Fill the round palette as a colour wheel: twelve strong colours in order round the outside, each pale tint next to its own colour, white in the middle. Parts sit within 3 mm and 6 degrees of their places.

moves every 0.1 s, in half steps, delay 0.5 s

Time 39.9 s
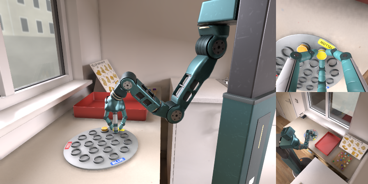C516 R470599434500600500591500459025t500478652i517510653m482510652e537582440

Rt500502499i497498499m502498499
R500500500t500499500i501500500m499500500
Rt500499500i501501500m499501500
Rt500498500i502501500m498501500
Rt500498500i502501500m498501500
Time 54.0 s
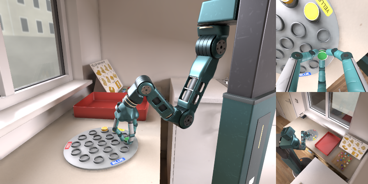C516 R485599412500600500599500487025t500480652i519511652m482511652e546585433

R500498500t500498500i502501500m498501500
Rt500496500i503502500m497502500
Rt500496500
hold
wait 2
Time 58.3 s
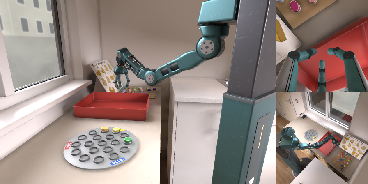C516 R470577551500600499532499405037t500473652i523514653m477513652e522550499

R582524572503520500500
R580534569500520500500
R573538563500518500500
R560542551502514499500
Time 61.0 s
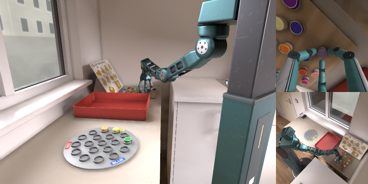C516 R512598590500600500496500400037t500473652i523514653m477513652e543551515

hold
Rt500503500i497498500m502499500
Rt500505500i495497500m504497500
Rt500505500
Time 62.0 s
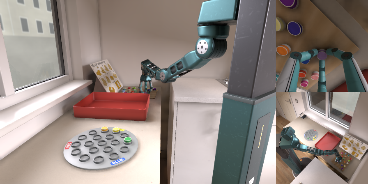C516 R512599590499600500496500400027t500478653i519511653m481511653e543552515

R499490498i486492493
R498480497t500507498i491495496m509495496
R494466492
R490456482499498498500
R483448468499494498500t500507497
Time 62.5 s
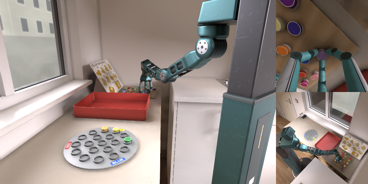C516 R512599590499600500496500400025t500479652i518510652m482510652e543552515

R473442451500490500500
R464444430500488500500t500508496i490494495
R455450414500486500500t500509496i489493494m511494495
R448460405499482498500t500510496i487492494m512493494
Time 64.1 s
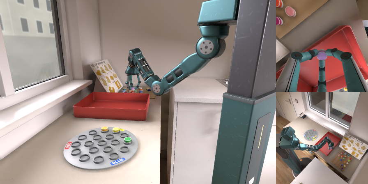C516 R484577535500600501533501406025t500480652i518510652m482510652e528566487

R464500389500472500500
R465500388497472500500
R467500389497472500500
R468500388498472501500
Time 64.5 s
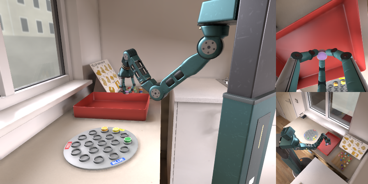C516 R475577513500600501550500413025t500480652i518510652m482510652e524568476

R470500387500472500500
R473500385500472500500
R473500385500472500500
R476500385498472501500
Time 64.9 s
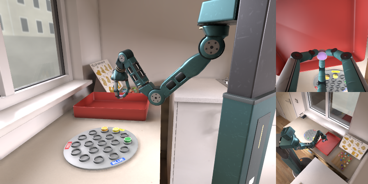C516 R468577490500600500566500425025t500480652i518510652m482510652e521570464

R478500384497472500500
R480502384497472500500
R480504384498474501500
R483506385498474501500
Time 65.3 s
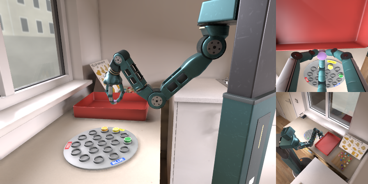C516 R462577466500600501580500440025t500480652i518510652m482510652e519569452

R483510385500474500500
R484518387500476500500
R484524387498476501500
R487530394498478501500
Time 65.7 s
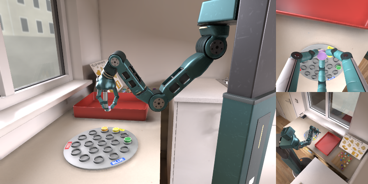C516 R458578443501600500590500457025t500480652i518510652m482510652e518568440

R490536402498480501500
R492542422498486501500
R493544441498490501500
R496538466498494501500
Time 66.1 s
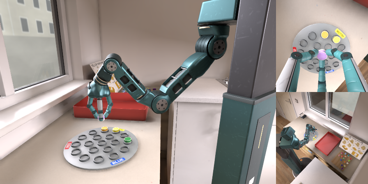C516 R454581419501600501596500473025t500480652i518510652m482510652e519565429

R499528484
R499516496
hold
hold
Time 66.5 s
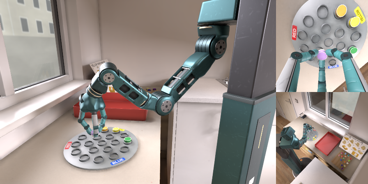C516 R452588400500600500599500485025t500480652i518510652m482510652e521564422

hold
R502512503
R501522504
R501526504
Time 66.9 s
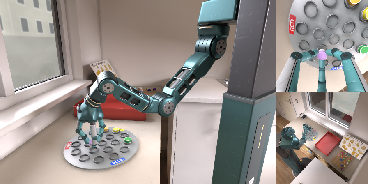C516 R452593397500600500599500487025t500480652i518510652m482510652e522565422

R500520503
R501516502
R500512500t500511495i488492494m513491493
Rt500509496i490493495m511493494
Ri490493495m511493494
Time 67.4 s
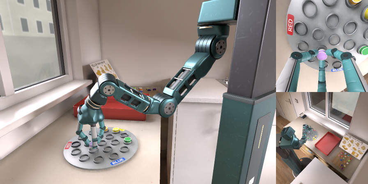C516 R452596397500600500599500487025t500480652i518510652m482510652e523567422

Rt500507497i492494497m509494496
Ri492494496m509494496
Rt500506498i494495497m506495497
Rt500502499i498498499m502498499
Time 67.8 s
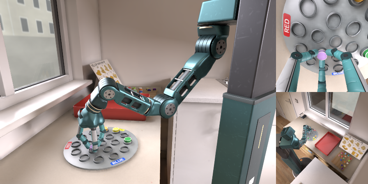C516 R452599397500600500599500487025t500480652i518510652m482510652e524568423

R500498500t500499500i500500499m499500500
Rt500499500i501500500
Rt500498500i501501500m499501500
Rt500498500i502501500m498501500
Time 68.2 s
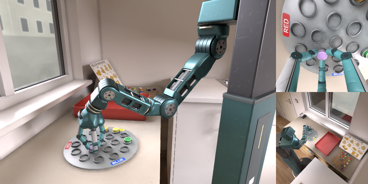C516 R452599398500600500599500487025t500479652i518511652m482510652e524568423

Rt500496500i503502500m497502500
Rt500497500
hold
Rt500499500
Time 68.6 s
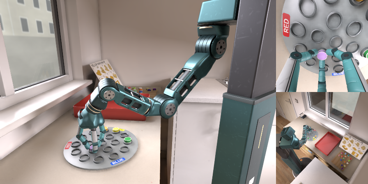C516 R452599397500600500599500487028t500478652i519511652m480511652e524568423

R501498502i501501500
R501492502
R501482504
R501468512m499500500
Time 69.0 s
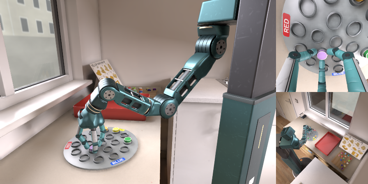C516 R452599397500600500599500487036t500474652i522513652m477513652e524567423

R503460522502502499500
R506452540500506500500
R508446558500510500500
R512448580500514500500
R514452597502516499500
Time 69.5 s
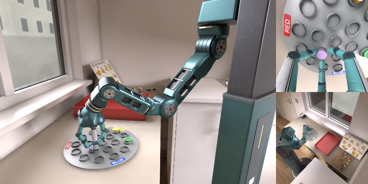C516 R452597398500600500599500487037t500473652i523513652m477513652e523567423

R515462609502518499500
R515468612500520500500
R517478612500520500500
R518484614502522499500
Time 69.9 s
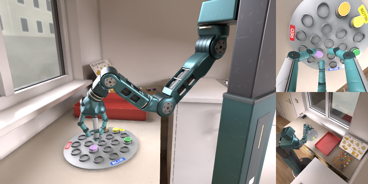C516 R454587407500600500598500483037t500473652i523514652m477514653e521566427

R518490614500522497500
R518494614502522499500
R518498614502524499500
R521500614502524499500
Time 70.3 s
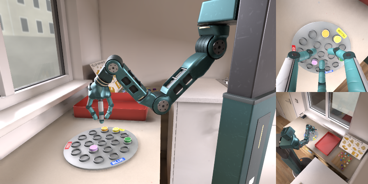C516 R456579429499600499595501470037t500473652i523514652m477514653e519568437

R521500614500524500500
R521500614500524500500
R521498614500524500500
R523498613502524499500
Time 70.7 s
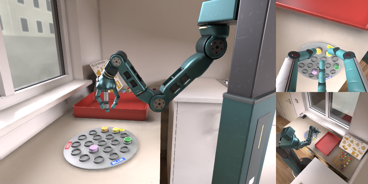C516 R461577456500600500588500453037t500473652i523514652m477514653e519570449

R526496614503524500500
R527496613503524500500
R527492613500524500500
R527490613500524500500
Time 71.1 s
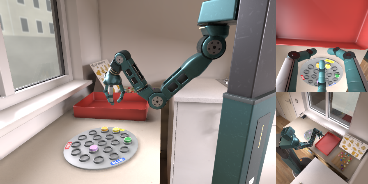C516 R464577476500600499580500440037t500473652i523514652m477514653e521570461

R527486613500522500500
R529486611502520499500
R531484610503520500500
R532482609504520502500
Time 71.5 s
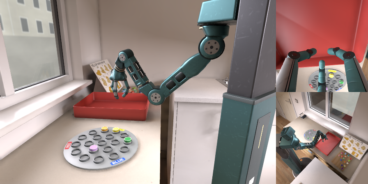C516 R469577499500600500569500428037t500473652i523514652m477514653e522568473

R534480608505520504500
R534480608508520504500
R536480607511518505500
R537480609513516505500
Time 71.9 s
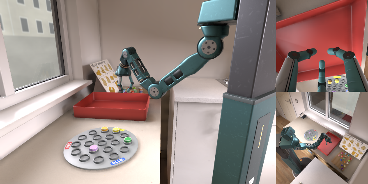C516 R475574522500600500557499418037t500473652i523514652m477514653e524563486

R537478606513516505500
R537478606513516505500
R539478605516516506500
R540480606518514505500
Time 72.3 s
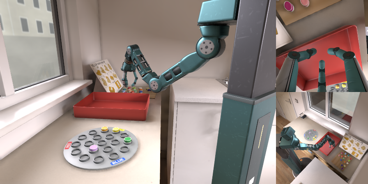C516 R482570545498600503545504411037t500473652i523514652m477514653e527558497

R542480605518514505500
R542480605518512505500
R542484605519512506500
R542484605519512506500
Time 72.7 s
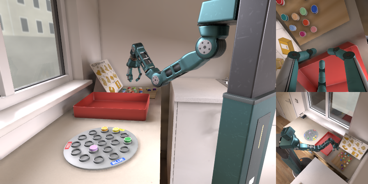C516 R489566567495599512534513407037t500473652i523514652m477514653e531553506

R543484604521510505500
R543486604519510503500
R543490604521510502500
R540490603522508504500
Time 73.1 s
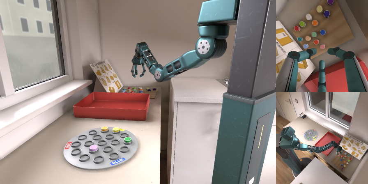C516 R497562589494597524525525406037t500473652i523514652m477514653e537547514

R538494593519506503500
R533496582517506503500
R525498561514506502500
R516498540511504502500
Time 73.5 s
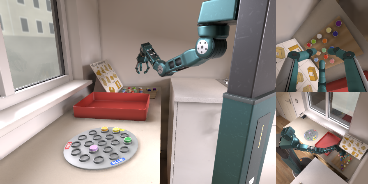C516 R506559611493593537517537409037t500473652i523514652m477514653e542538521

R507500520
hold
hold
hold
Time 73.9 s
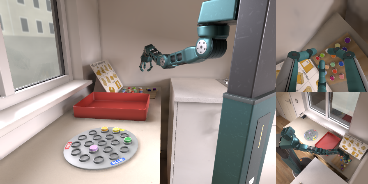C516 R514558630494587548511548413037t500473652i523514652m477514653e545526527

Rt500503501i500500501m500500501
Rt500517501i500500505m500500504
Rt500538496i495497506m505497507
Rt500550487i492495507m506497508
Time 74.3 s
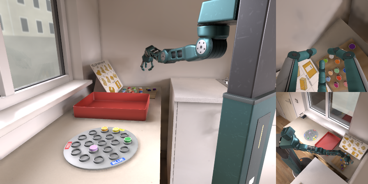C516 R515557634494586551510552415037t500473652i523514652m477514653e546523528

Rt500544483m507496505
Rm506497501
Rt500512492m505497500
Rt500502498i497498499m503498499
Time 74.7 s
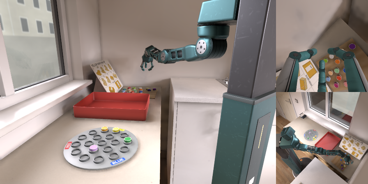C516 R515557633494586551510552415032t500483654i524514656m476514655e546523528

Rt500492505i495497492m510494490
Rt500480512i496497476m505497474
Rt500471515i502501459m501500459
Rt500476511i507504464m491505461
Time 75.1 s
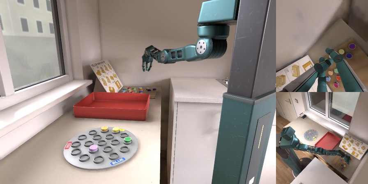C516 R515558633494586551510552415031t500532638i517510661m482510662e546523528

Rt500479510m492505473
Rt500483509i501501485m498501486
Rt500494502i502501494m497502496
Ri501501496m499501498
